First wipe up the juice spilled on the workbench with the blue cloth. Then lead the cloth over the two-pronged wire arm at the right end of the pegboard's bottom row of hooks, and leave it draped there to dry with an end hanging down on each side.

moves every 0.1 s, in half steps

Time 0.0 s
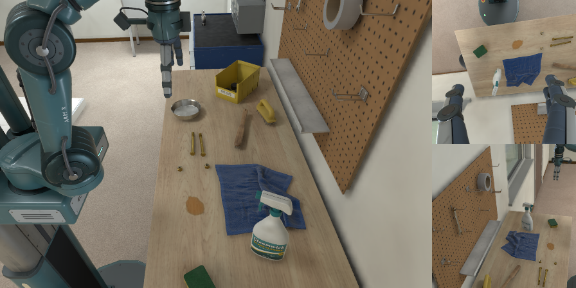C543 R478570377500600500501500600106t500437622i510562623m490562623e434543355

R497500497t500501500i500499500m500499500
R499510498500498500500t500509500i500491500m500491500
R506530500500492500500t500512500i500488500m500488500
R513554502500486500500t500511500i500489500m500489500
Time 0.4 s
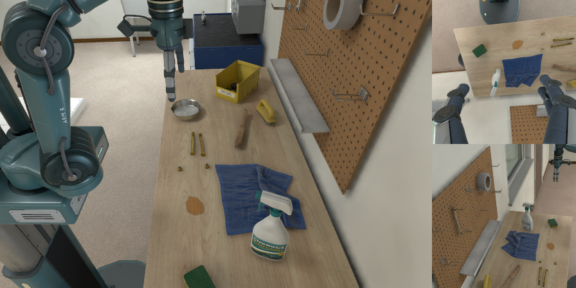C543 R480574377500600500497500600093t500446623i510553624m490553624e433543354

R522578501502482499500t500509499i500490499m500490499
R526592501502480499500t500507499i500490499m500490499
R527598503502478499500t500506500i500491500m500491500
R527600505502476499500t500506500i500495500m500495500
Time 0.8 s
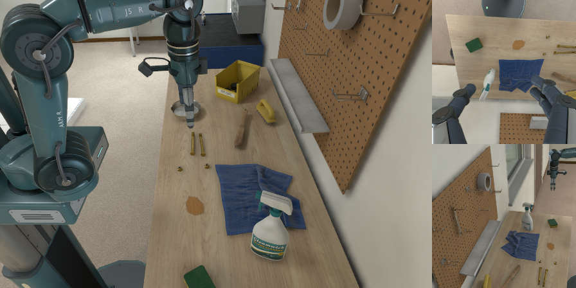C543 R486594378499600500482500598074t500454622i510542623m490542623e434543352

R529602504502476499500t500500501i500498500m500498500
R529600504502476499500t500505501i500492500m500492500
R527600503502478499500t500500499i500499500m500499500
R527600503501478497500t500504499
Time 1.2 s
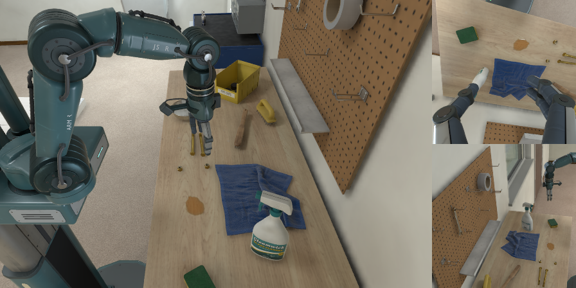C543 R492617379499600501465499594067t500457623i510538623m490538623e441545354

R529600503499476498500t500509499i500495500m500495500
R529600503500476500500t500502500i500502500m500502500
R527600505502476499500
R527600505501478497500
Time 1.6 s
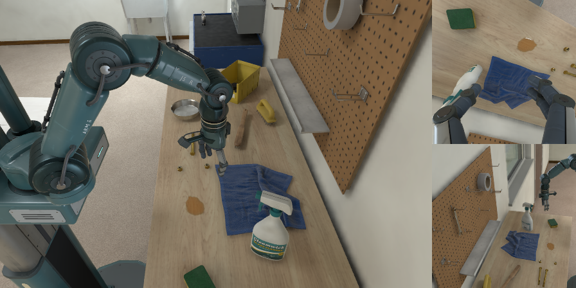C543 R499639381498600501449498586065t500460622i510539623m490539623e452552359

R529600503501478497500t500498500i500502500m500502500
R529600503502476499500
R529600504502476499500
R529600504502478499500
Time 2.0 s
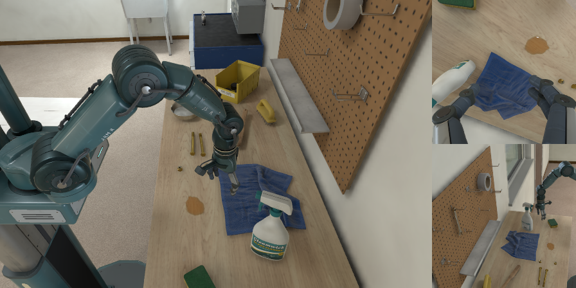C543 R505661382498600501435497576067t500459622i510540623m490540623e465563364

R527600505501478497500e548578517
R527598503501478497500
R524594502502480499500
R522588503500482500500
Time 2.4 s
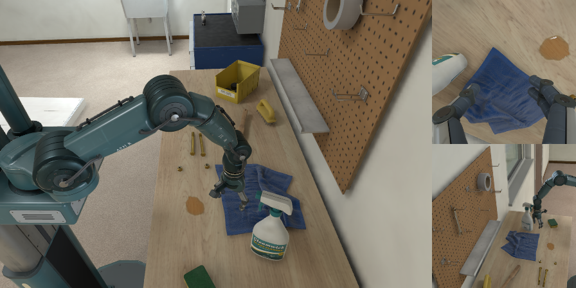C543 R511682383497600502424497565067t500459622i510540623m490540623e476580367

R520584502499486498500
R517578500501490497500
R513574500
R510562499
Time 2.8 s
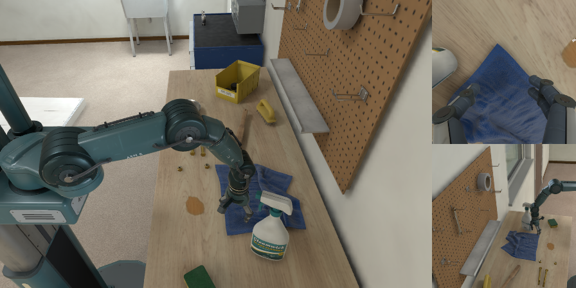C543 R515699383497600502420497560067t500459622i510540623m490540623e481596370

R506548498
R503530497
R499512498
hold
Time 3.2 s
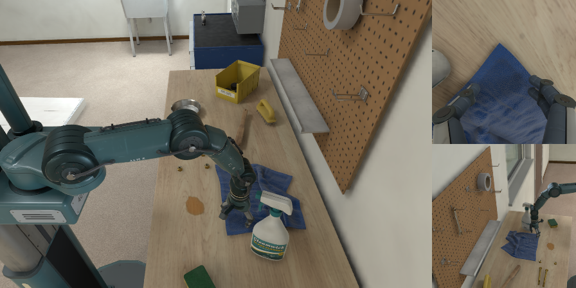C543 R516705383498600502420497560067t500459622i510540623m490540623e482603370

hold
hold
hold
hold
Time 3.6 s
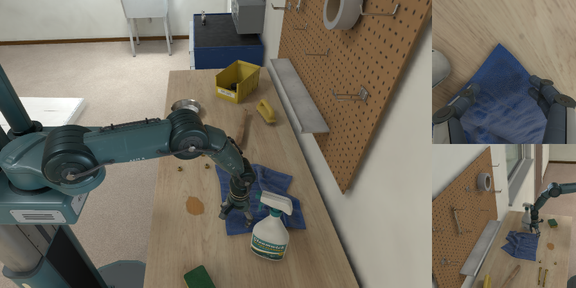C543 R516705383498600502420497560067t500459622i510540623m490540623e482603370

R497496497
hold
R497498497
hold
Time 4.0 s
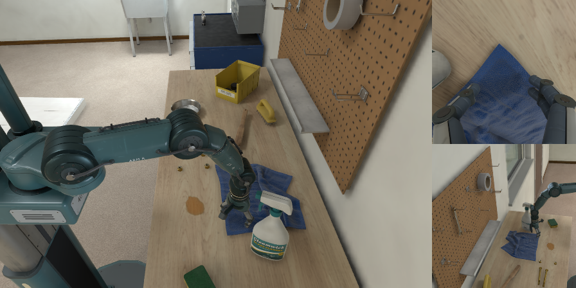C543 R516704383498600502420497560067t500459622i510540623m490540623e482603370

hold
hold
R496502495
R495506493
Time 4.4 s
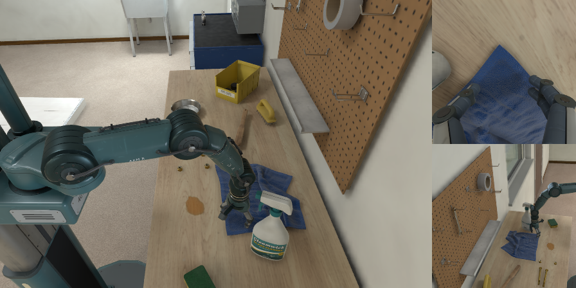C543 R516705383498600502420497560067t500459622i510540623m490540623e482603370

R495508493
R495510493
R496510495
R496508495
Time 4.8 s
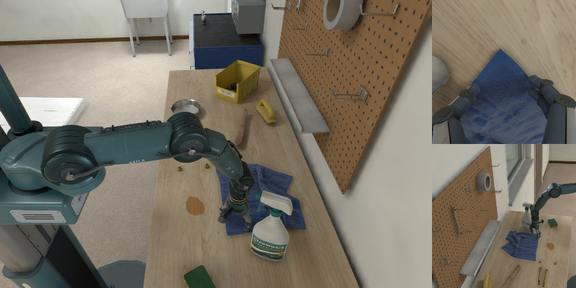C543 R515707382498600502420497560067t500459622i510540623m490540623e482605370

R494508496
R495510498
R497510499
R499510498
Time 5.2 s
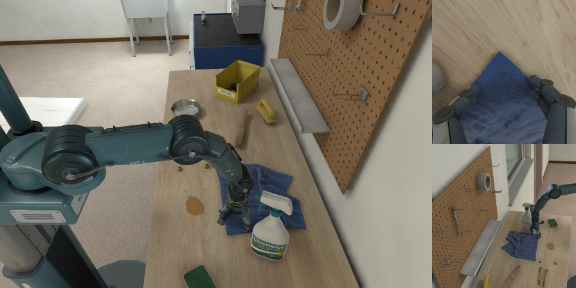C543 R515710382498600502420497560067t500459622i510540623m490540623e482607370

R499510498
R497510499
R497514499
R499498498
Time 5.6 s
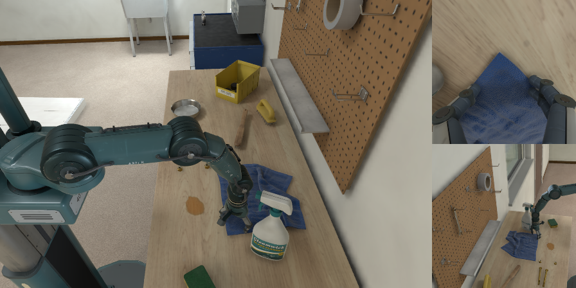C543 R515710382499600501420498560067t500459622i510540623m490541623e483608370

hold
hold
hold
R495500498t500498501
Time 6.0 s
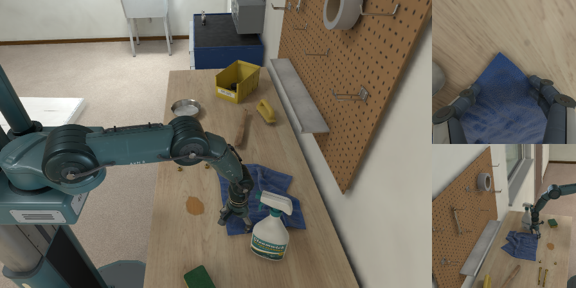C543 R516710382498600502420498560067t500459622i510540623m490541623e483608370

Rm500499500
Rt500505500i500495500m500495500
R495502498t500504500
R495504498m500495500
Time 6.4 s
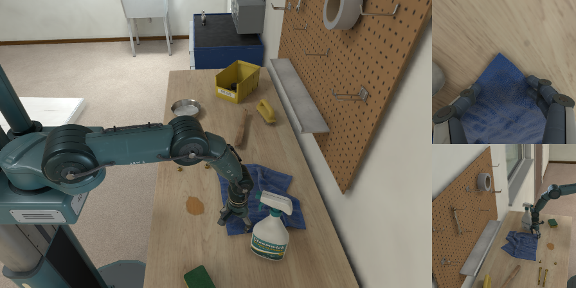C543 R515710382499600502420498560062t500460622i510537623m490537623e483607370

R496504499t500504500i500495500m500495500
Ri500495500m500495500
Ri500495500m500495500
R496504499t500504500i500495500m500495500
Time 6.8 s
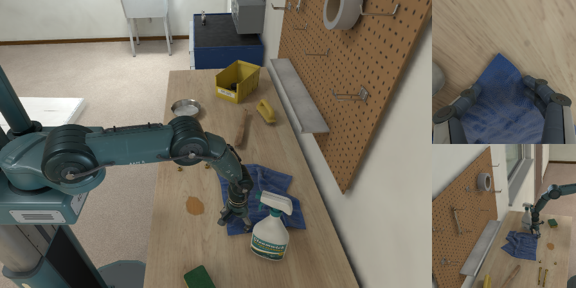C543 R515710382499600502420498560057t500461622i510532623m490534623e483608370

Rt500505500i500495500m500495500
Ri500495500m500495500
Rt500506500i500495500m500495500
Ri500495500m500495500
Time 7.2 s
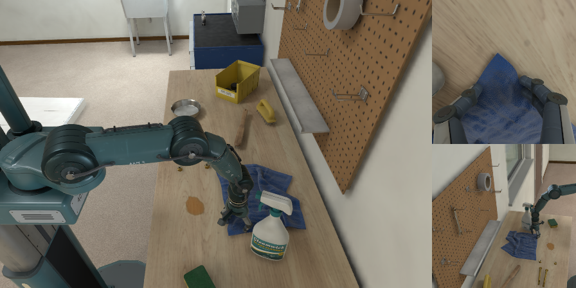C543 R515710382499600502420498560051t500463622i510527623m490530623e483608370

Ri500495500m500495500
Rt500505500i500494500m500495500
R495506498t500505500i500494500m500495500
Rt500505500i500494500m500495500
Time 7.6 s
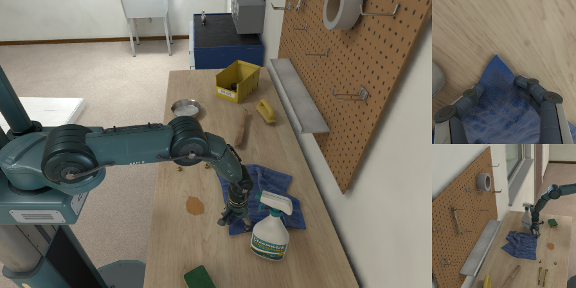C543 R515710382499600502420498560044t500465622i510521623m490526623e483608370

R496504499t500505501i500494500m500495500
Rt500505501i500494500m500495500
Rt500505500i500494499m500495500
Rt500501500i500494500m500495500
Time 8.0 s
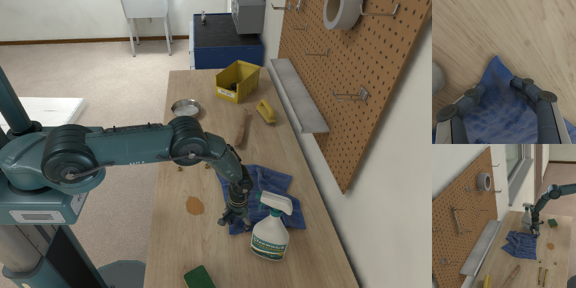C543 R516710382499600502420498560037t500467622i510515623m490522623e483608370

Ri500494500m500495500
Ri500495500m500495500
R495504498i500494500m500495500
Ri500494499m500495500
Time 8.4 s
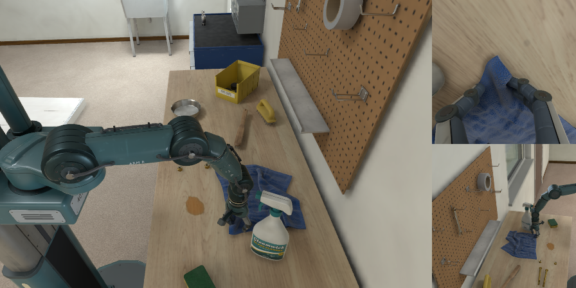C543 R515710382499600502420498560033t500466622i510509623m490517623e483608370

Ri500494500
Ri500495500m500496500
Ri500495500m500496500
Ri500494499m500496500
